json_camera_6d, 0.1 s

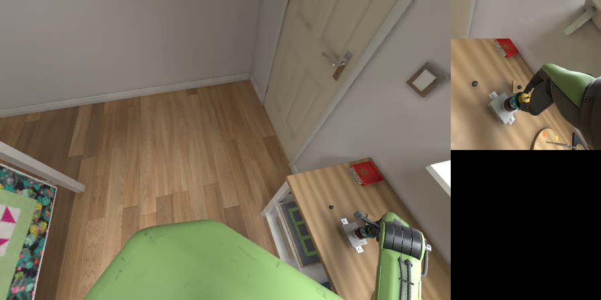R 495 266 610, 9 61 79, 84 -47 28, 10, tips 11 29 124, 16 62 125, 6 45 63, -10 43 56. Base. Camera 789, 0 -51 -86
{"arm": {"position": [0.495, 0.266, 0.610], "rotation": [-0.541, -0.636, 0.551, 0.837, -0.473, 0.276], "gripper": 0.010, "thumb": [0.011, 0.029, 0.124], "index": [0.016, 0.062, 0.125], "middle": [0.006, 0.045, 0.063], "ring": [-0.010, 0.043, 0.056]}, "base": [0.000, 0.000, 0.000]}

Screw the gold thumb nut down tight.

{"arm": {"position": [0.495, 0.268, 0.609], "rotation": [-0.377, -0.771, 0.514, 0.926, -0.324, 0.194], "gripper": 0.000, "thumb": [0.023, 0.067, 0.106], "index": [0.022, 0.027, 0.107], "middle": [0.006, 0.045, 0.062], "ring": [-0.010, 0.042, 0.057]}, "base": [0.000, 0.000, 0.000]}
